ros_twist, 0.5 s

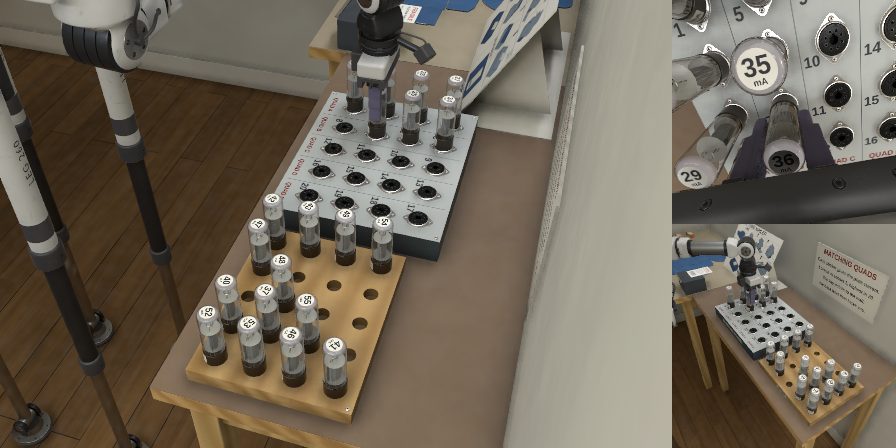R 634 179 100, 1 0 -100, -1 -100 0, 29. Base. Camera 879 -885 861, -21 69 -69, 96 28 -1

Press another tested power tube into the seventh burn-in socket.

twist: {linear: {x: 0.001, y: 0.001, z: -0.006}, angular: {x: -0.01, y: 0.00, z: 0.00}}
gripper: {position: 0.042}
cmd_vel: {linear: {x: 0.000, y: 0.000}, angular: {z: 0.000}}
